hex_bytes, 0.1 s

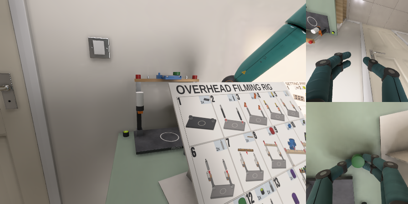R 305 248 434, 1 100 -1, 22 -1 -97, 23, tips 0 -20 145, 12 21 146, -12 19 146. L -336 -264 237, -15 91 40, -93 0 -36, 28, tips 0 23 145, 12 -22 147, -12 -22 147. Base. Head -46 11. Camera 268, 0 18 98, 100 0 0

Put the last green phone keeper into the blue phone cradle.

7EB80273C7DB823800EEC800800800800800800800800800800800800800800800C74800800800800800800800800800800800800800800
